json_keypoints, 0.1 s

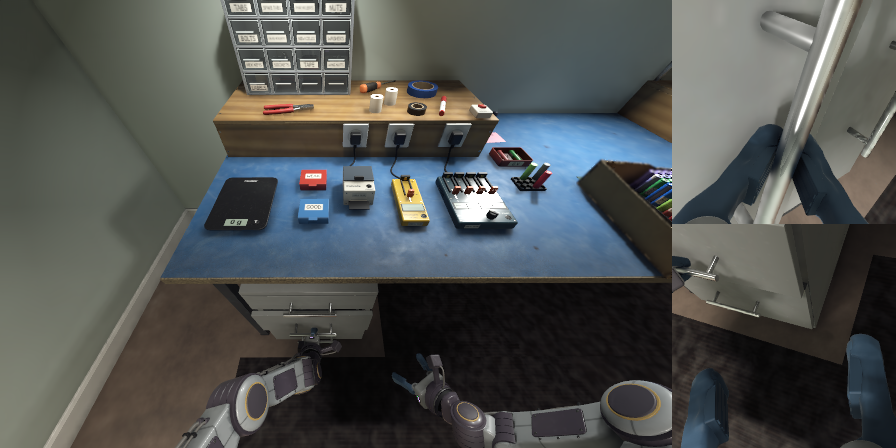R 326 -199 211, 63 37 -68, 51 -86 0, 72. L 455 78 50, 76 1 -65, -65 0 -76, 2. Base. Head 0 50. Camera 236 -1 932, 64 0 -77, 0 -100 0
{"right": {"points": [250.9, -243.9, 293.5, 303.1, -159.7, 211.5, 349.8, -239.0, 211.5]}, "left": {"points": [364.2, 77.8, 128.8, 448.0, 78.4, 42.3, 462.1, 78.5, 58.6]}, "base": [0.0, 0.0, 0.000], "head": [0.000, 0.872]}

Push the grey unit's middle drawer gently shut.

{"right": {"points": [253.2, -243.0, 293.3, 305.4, -158.8, 211.5, 352.2, -238.1, 211.4]}, "left": {"points": [374.5, 79.6, 131.0, 459.5, 80.4, 45.7, 472.5, 80.5, 61.0]}, "base": [0.0, -0.2, 0.000]}
